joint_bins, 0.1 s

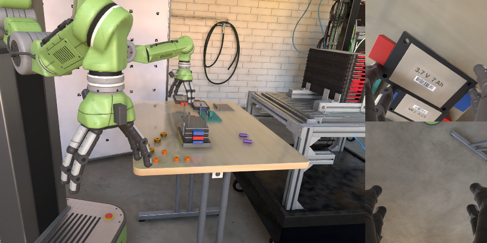R joints 34 -20 75 56 124 142 38, 410 -422 840, 0 0 -100, 61 79 0, 126, tips 18 -74 147, 18 74 147, -18 74 147, -18 -74 147. L joints 40 -11 56 56 46 -127 -34, 403 463 757, 0 -2 -100, -78 63 -1, 126, tips 19 78 145, 18 -70 147, -18 -52 152, -18 75 146. Torso joints 660. Base. Camera 606 -847 1099, -14 93 -33, 98 17 5

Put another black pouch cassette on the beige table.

128 128 128 128 128 128 128 255 128 128 128 128 128 128 128 128 128 128 128 128 131 130 122 127 124 135 121 237 128 128 128 128 128 128 128 128 128 128 128 128 128 128 128 128
